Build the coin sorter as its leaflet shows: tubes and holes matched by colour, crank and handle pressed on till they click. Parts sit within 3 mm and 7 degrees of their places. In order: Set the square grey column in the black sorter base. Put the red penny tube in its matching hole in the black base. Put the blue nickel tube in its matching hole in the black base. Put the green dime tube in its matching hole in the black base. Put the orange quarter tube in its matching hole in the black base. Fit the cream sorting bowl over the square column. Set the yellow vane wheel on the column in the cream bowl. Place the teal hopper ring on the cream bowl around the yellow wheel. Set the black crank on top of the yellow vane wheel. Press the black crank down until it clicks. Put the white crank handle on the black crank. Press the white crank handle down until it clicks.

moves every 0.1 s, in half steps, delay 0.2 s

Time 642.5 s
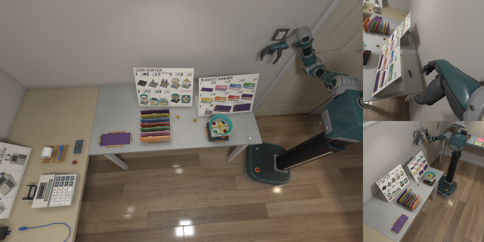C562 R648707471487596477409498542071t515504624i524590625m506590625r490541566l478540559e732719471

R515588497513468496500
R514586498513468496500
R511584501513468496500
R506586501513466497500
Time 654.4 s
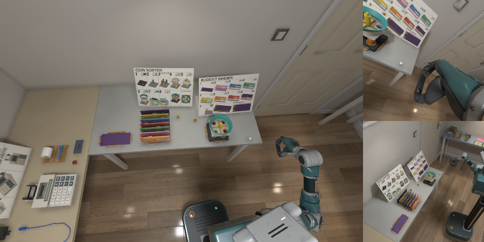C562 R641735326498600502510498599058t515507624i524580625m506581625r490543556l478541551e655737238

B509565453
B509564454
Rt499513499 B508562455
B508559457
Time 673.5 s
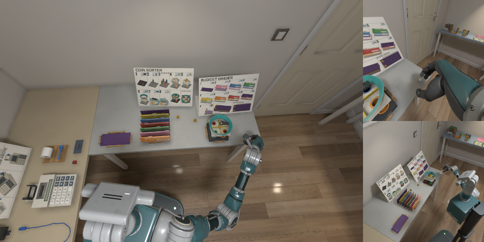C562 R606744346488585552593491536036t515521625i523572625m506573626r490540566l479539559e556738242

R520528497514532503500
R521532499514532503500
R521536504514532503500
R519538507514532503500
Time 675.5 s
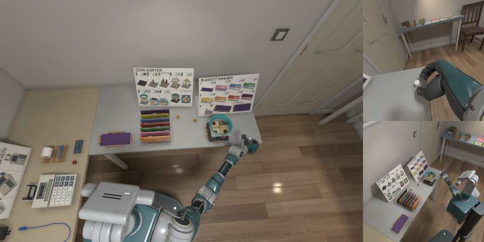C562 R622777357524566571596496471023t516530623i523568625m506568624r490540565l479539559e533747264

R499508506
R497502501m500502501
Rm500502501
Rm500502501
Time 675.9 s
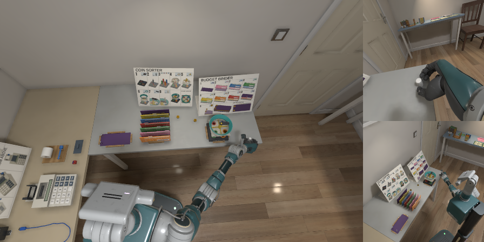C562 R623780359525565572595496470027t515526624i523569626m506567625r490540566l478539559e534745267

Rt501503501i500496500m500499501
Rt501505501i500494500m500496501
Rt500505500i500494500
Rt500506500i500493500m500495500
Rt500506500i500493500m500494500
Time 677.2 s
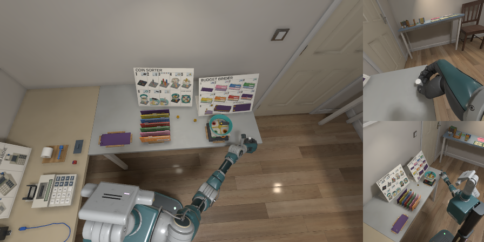C562 R623780359525565572595496470011t515531624i524560626m507555626r490540566l478539560e535745268

Rt501509498i499495499m499498498r500500498l501500498
R496500498t501513497i499493498m499497497r500500497
R496480498l501500497
R496454498i499492497m500495498r500500497
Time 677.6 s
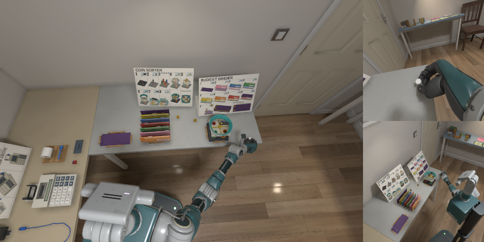C562 R623780359525565572595496470008t514533624i524560626m506554625r490540565l479539559e535745268

R495420502500498500500t502504499i499493498m500498500r500500497l501500497
R490402502500494500500t503501500i499495499m500501501r500500497
R483392507498488499500l500501498
R475392509497482501500m500501500r500501498e526488493
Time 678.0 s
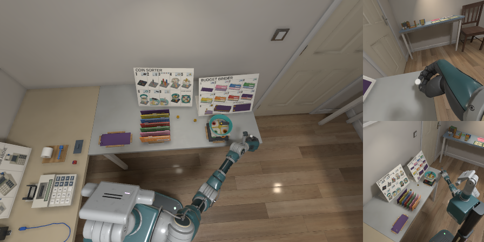C562 R623768360524565572596497471002t513537624i524558626m506550624r490540561l479539555e535745267

R461396514497476501500e529486492
R449406516497474501500t502505499i499495498r500501499
R429422524496472500500t502506498m500499500r499501499l500501499
R416438528496470500500t502507498i499494498r499501498
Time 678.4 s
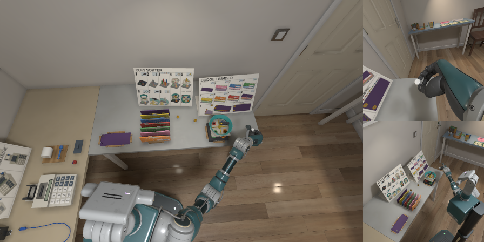C562 R616747362513567573599497485004t515535624i524558626m506551624r490541559l479540554e539744265

R404460529497470501500t502508497m500498499l500501498
R399474529497474501500t502509497i498493498r500501498
R397488530497476501500i498492497m500498499e482508504
R402496528498480499500t501504499i499497499m500500501r500501499e482508504
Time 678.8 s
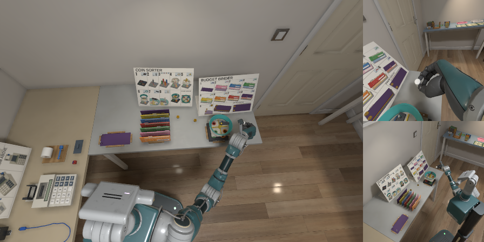C562 R597735368498569572600496506002t514536624i524558626m506550623r490541558l478541552e538743266

R429512520498486499500t500503500m500499500r500501499l500500499
R456522511t499496502i501502502m500501502r500498509l501498508
R479518505t499499502i501499501
Rt499501501i501497501
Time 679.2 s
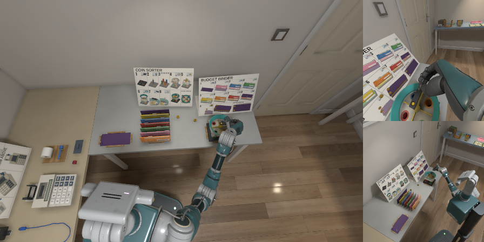C562 R579736373489571570598496519000t516541623i523553624m506550624r490542557l478541551e534746267

R499498497t500504501l500500502
Rt500502499i499498499m500498499
Rt501507498i499496498m500496498r500500499l500500499
Rt501510496i498495498m500495497r500500497l500500497
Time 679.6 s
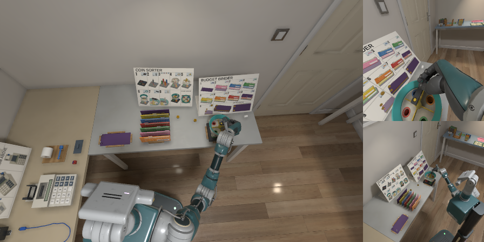C562 R577738373489570570598496519000t515541625i524551626m506551626r490540566l479539559e532747266

Rt500504499i500498500m500498499l501500497
Rr500500497
Rr500501498l500501498
Ri499498499r500501498
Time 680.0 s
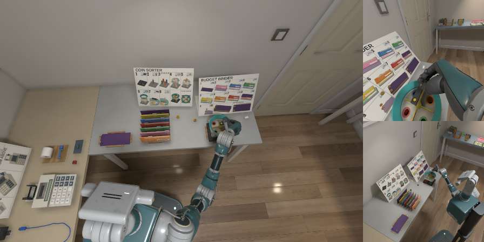C562 R578738373489570570598496519000t515542624i524551626m506550625r490540563l479539557e532747266

hold
hold
hold
hold
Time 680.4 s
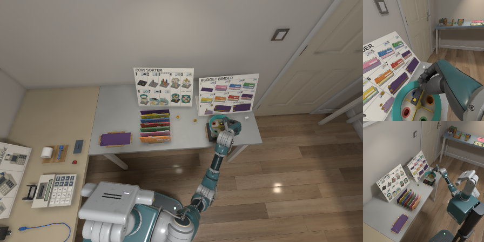C562 R578738373489570570598496519000t515541624i524550625m506550625r490541561l478540555e532747266

hold
hold
hold
hold
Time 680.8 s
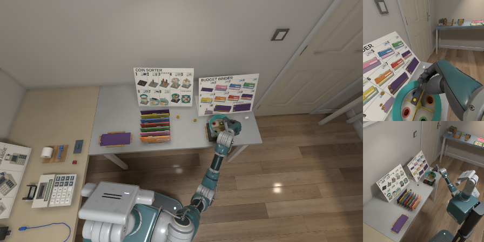C562 R578738373489570570598496519000t515541624i524550625m506550625r490541561l478540555e532747266

hold
hold
hold
hold
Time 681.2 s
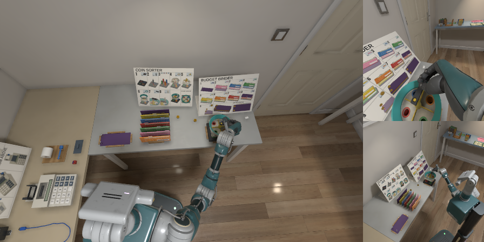C562 R578738373489570570598496519000t515541624i524550625m506550625r490541561l478540555e532747266

hold
B501498501
B502493502
B504488504
B507482506
B509477508
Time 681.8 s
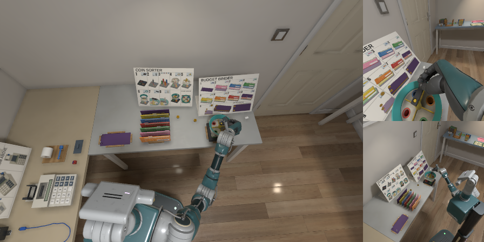C562 R578738374489571570598496519000t515541624i524550625m506550625r490541561l478540555e533747267

B510472509
B511468511
B513464512
B515460514
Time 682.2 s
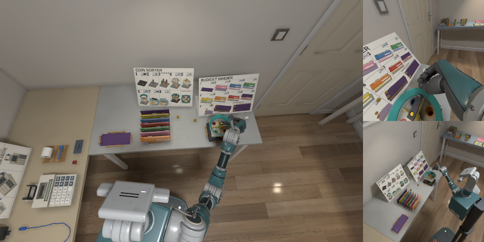C562 R586738377487571570598496522000t515541624i524550625m506550625r490541561l478540555e542747269

B517457515
B518453516
B519450516
B519448517
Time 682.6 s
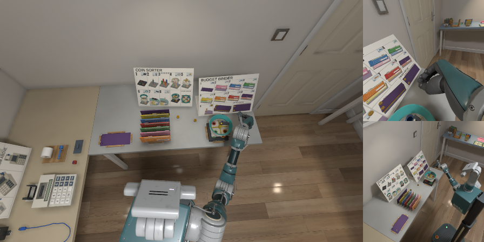C562 R599738383484570569597496526000t515541624i524550625m506550625r490541561l478540555e559747273

B520447518
B520445519
B521444519
B521444520
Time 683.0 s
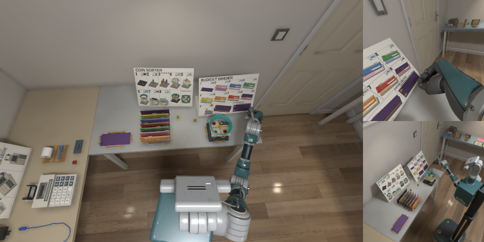C562 R615738392480570568595496531000t515541624i524550625m506550625r490541561l478540555e580747279

B522444519
B521444519
R496498498 B521445519
B520447519
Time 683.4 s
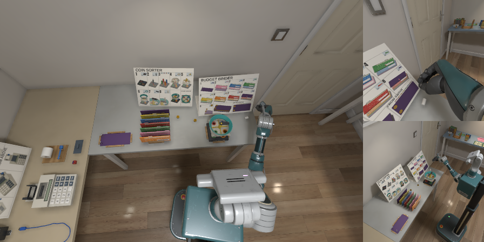C562 R631738402476571567593496536000t515541624i524550625m506550625r490541561l478540555e602747288

B519449517
B518452516
B517455515
B516458515
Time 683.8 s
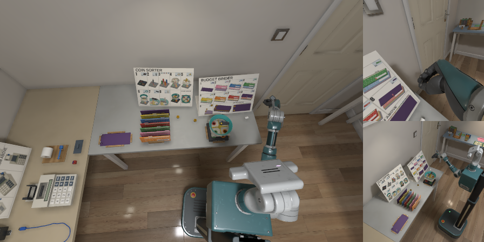C562 R645738413473571566591496541000t515541624i524550625m506550625r490541561l478540555e624747297

B514461513
B513465512
B511470510
B510474509
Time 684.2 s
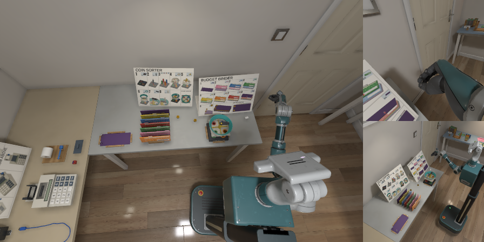C562 R656738421470571564589497545000t515541624i524550625m506550625r490541561l478540555e640747305

B508479507
B506484506
B503490504
B501495502
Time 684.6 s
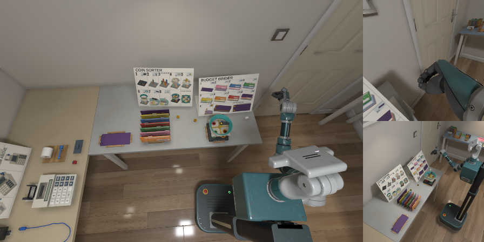C562 R663738427468570564588497548000t515541624i524550625m506550625r490541561l478540555e650747311

hold
hold
hold
hold
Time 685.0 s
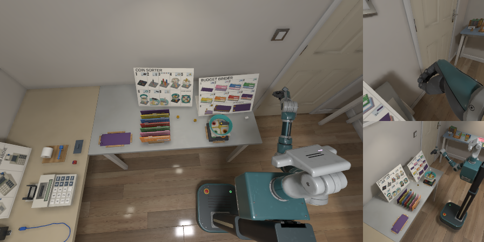C562 R664738428468570563588496548000t515541624i524550625m506550625r490541561l478540555e653747312

R497500496
R487502491496494498500t500501499i500501500m500501500
R476504485494488495500t500492500i501510501m500510500r500500502l500500502
R469506482488482492500t500484500i502515501m500519501r500501503l501498503
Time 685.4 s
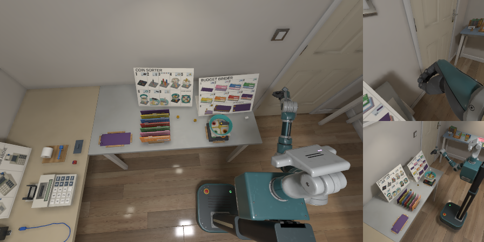C562 R663738427468571563587497548000t515541624i524551625m506550625r490541561l478540555e653747312

R462508478485478490500t500482500i500519500m500519500r500501504l500499504
R461510480484474487500i499513499r500500502
R463510481483472485500t500494500r500500502
R466508483483472485500r500499501
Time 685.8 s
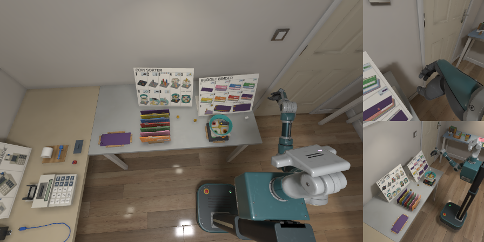C562 R656740423465578552580496560027t515526624i524568626m506569626r490542564l479539559e655747311

R468508483486472484500l501500500
R470510484486472484500r500499501
R470510484487472482500
R470508484487474482500
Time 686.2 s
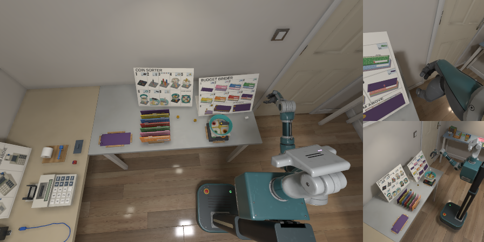C562 R649743419466587535565495576034t515522624i524572625m506572625r490541566l479539559e658745312

R470510484489474483500
R472510485490472481500
R471510487490472479500
R471510487492472480500
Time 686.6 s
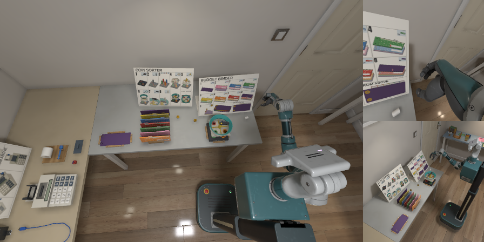C562 R644746416473594520547495588034t515522624i524572625m506572625r490540566l479539559e661743313

R472512485492474480500
R473512484495474479500
R470514484495472479500
R470514484496472478500
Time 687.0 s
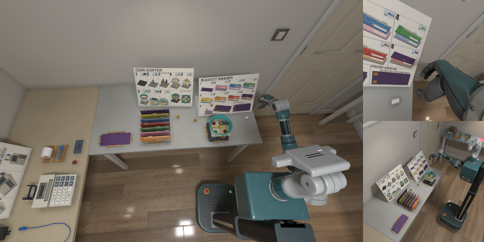C562 R638749412485598510528494596034t515522624i524572625m506572625r490540566l479539559e663741314

R470514484498474478500
R470516484499474479500
R471518483499472479500
R471520483500472478500
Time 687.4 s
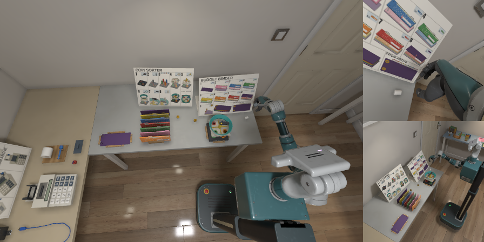C562 R633752409500600506507494600034t515522624i524572625m506572625r490540566l479539559e664741314

R469524482500474478500
R467528481502474479500
R467530481505472478500
R470540480505472478500
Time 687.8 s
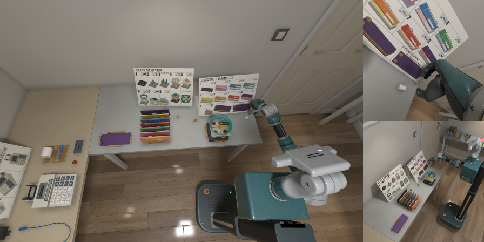C562 R627757406515599508486494599034t515522624i524572625m506572625r490540566l479539559e665741313

R475546483505476482500
R484548487503486490500e508506484
R494544495
R498526499501500498500
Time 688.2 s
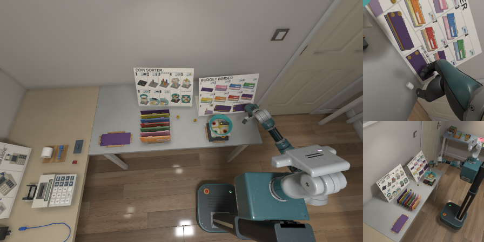C562 R622766403527595515467494594034t515522624i524572625m506572625r490540566l479539559e666743310

hold
hold
hold
hold
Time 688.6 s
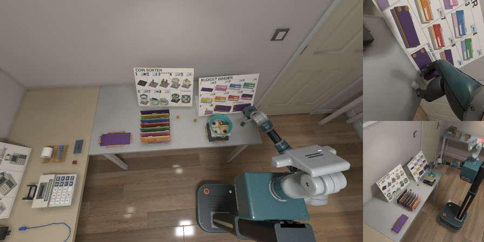C562 R622771402528595516466494594034t515522624i524572625m506572625r490540566l479539559e667743308

R501510498t500502500i500498500m500497500
R504522500i500499500m500499500
R508534502t500506499i500497500m500497499r500500498l500500499
R510538503502502501500t500503500i500497500m500498500r499500500l500500501
R510534503t500503500i500499500m500498500r500500499l500499500
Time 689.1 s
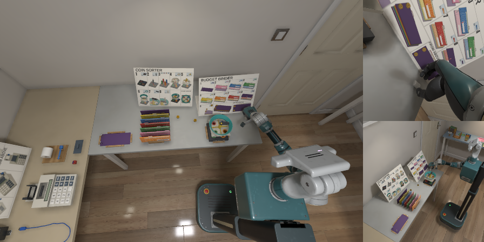C562 R623774403528595516466494594031t515524624i524570625m506570625r490540566l479539559e667744307

R508526502t500499500i500499500r500500501l500500501
R502514501t500502500i500499500m500499500
R498504499t500506499i500496499m500497499r500500498l500501498
Rt501511498i500495499m500495499r500500497l501500497
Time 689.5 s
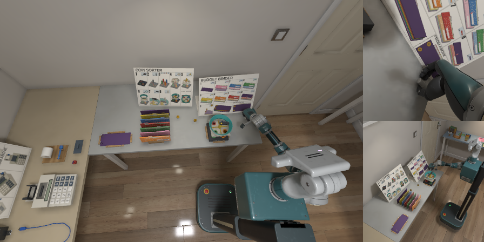C562 R625781404527595516467494594026t515527624i523568625m506568625r490540566l479539560e667745305

Ri500495499r500500497l501500497
Rt500498501i500500501m500500501r500500502l500500502
R499502497t499494502i500503501m500502501
R499504497t500499500i500501500m500499500r500500502l500500502
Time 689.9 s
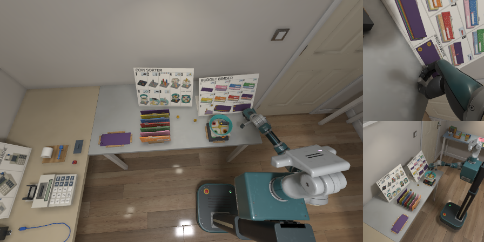C562 R625781404527595516467493594014t516535623i524565625m506564624r490540563l479539557e667745305

Rt500507498i500497499m500496499r500500497l500500497
Rr500500497l501500497
R499504497r500500497
Rt500503499i500498500r500500497l501501498
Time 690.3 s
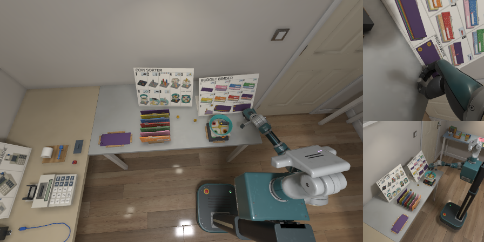C562 R625781404527595516467493594014t515534623i523565624m506563625r490540564l479539558e667745305

Rl501500498
Rr500500497l500500498
Rr500500497l500500498
R499496497l500500498
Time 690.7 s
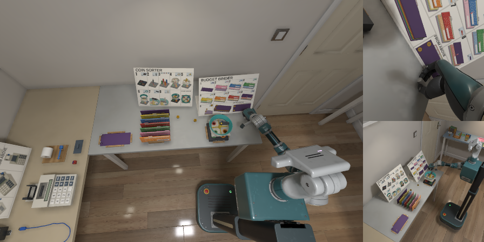C562 R625781404527595517467493594014t515535623i523565625m506563625r490540561l479540555e666745305

R499488497r500501498l500501498
R499476497i500497499l500501498
R499468497t500502500i500498500
R498468499t500501500i500499500r499502499
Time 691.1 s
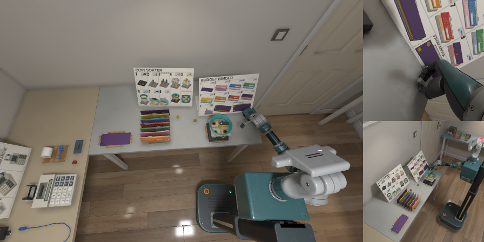C562 R625780404527595516467494594014t515535623i524564625m506563625r490540558l479540552e667745305

R496474498r499502500l500500501
R498484499t501503500
Rr500500501
Ri500498500
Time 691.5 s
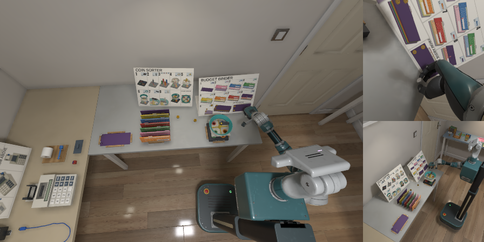C562 R625774404527595516467494594014t515534623i524564625m506562624r490542557l478541552e667744307

Rt500503499
R497496496i499497499m500498500
R497480496499500506500t500504499
R497460496497500514500
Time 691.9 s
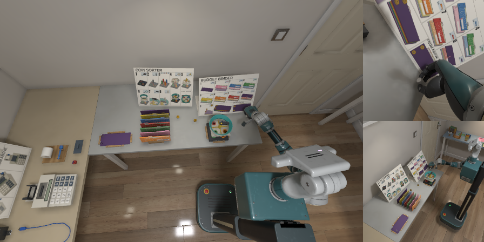C562 R625774404527595516467494594013t516534624i524564625m506562624r490542558l478541553e668744307

R496442495495502522500i500498500
R493436492493502530500
R488438489493502535500
R484442487493502535500
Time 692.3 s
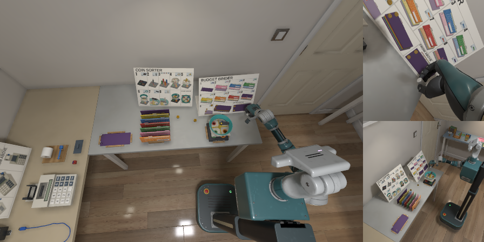C562 R624765403515598513469492595013t515535624i523564625m506561625r490542558l478541553e669742308

R481448484493502535500
R480454483492502537500
R478460482492502537500
R476464481495502536500
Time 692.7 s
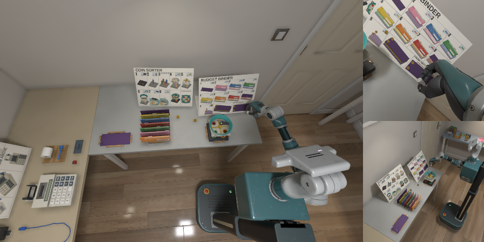C562 R620753400490599508472489595013t515535624i524564625m506561625r490542558l478541553e671741308

R474468480495502536500
R473470479492502537500
R471472478493502535500i499496499
R471476478495502536500
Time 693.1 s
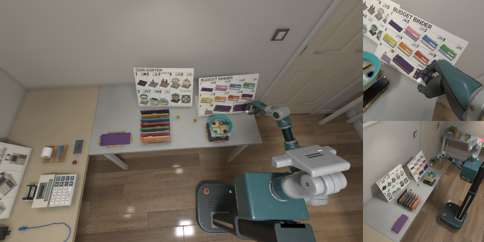C562 R614745396463593503477487596013t515535624i524564625m506561625r490542558l478541553e670743306

R470478475495502536500
R468478475495502536500
R465482475495502536500
R464484474495502536500
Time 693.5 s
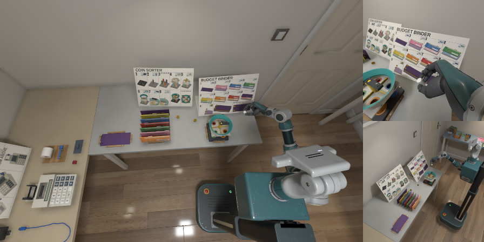C562 R607740391440580500482486597013t515534624i523563625m506561625r490542558l478541553e667747302

R462486474495502536500
R458488472495502536500
R453492469495502536500
R448496466495502536500
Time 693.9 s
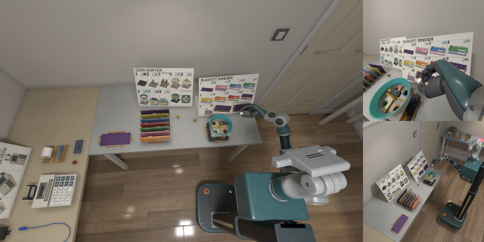C562 R599736386421561498487486598013t515534624i523563625m506561625r490542558l478541553e661752295

R441504465495502536500
R435512464497502532500
R441518470498502521500e472514458
R456522477499500511500e502504474
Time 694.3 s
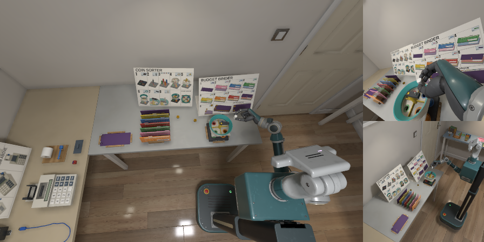C562 R587734379408538497492487599013t515534624i523563625m506561625r490542558l478541553e651758286

R477516488e510500489
hold
hold
hold
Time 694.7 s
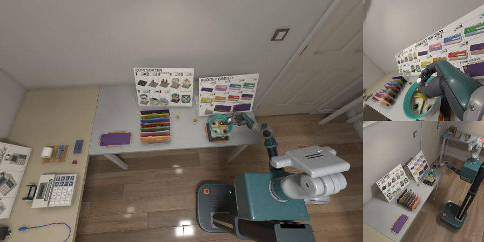C562 R580738375405531497493487599013t515534624i523563625m506561625r490542558l478541553e648760279

R499502497498500495500
R498504499497500492500
R498506499496500491500
R498506499496500491500
R498506499
